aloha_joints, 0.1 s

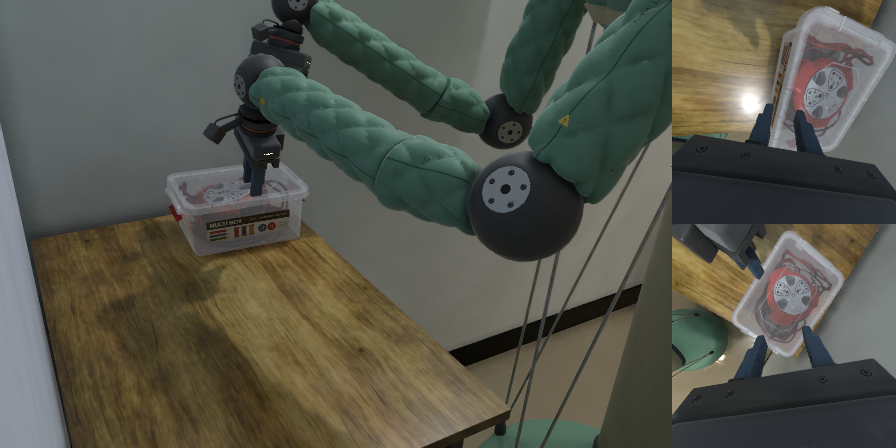R joints 8 8 3 114 22 -105 117, 690 -276 1003, 26 22 -94, 91 -37 16, 50. L joints 35 12 -59 89 39 -80 78, 715 -140 903, 11 -28 -95, 35 -89 31, 30. Torso joints 945. Camera 657 898 1326, -8 -90 -44, -100 8 3
[0.614, 0.217, -1.026, 1.556, 0.687, -1.398, 1.367, 0.27, 0.144, 0.145, 0.048, 1.983, 0.388, -1.841, 2.039, 0.45, 0.945]

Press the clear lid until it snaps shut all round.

[0.610, 0.274, -1.015, 1.653, 0.712, -1.435, 1.392, 0.33, 0.143, 0.145, 0.048, 1.983, 0.387, -1.841, 2.039, 0.45, 0.946]
